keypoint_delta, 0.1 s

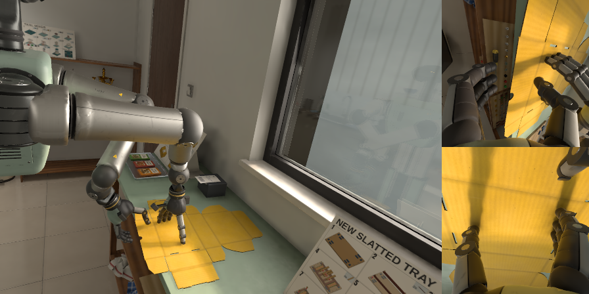R -88 652 899, 1 100 1, -62 0 79, 126, tips 0 -76 145, 23 74 146, 0 74 146, -23 74 147. L -219 655 875, 51 81 29, 70 -58 41, 65, tips 0 43 145, 23 -40 147, 0 -40 147, -23 -41 147. Base. Camera 669, 5 31 95, 99 -15 0

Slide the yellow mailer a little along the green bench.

R499504500494499507502500490t500505501i500498501m500499500r500499501 L500500500504498502497503498t500500500i500500500m500500500r500500500 B500500500
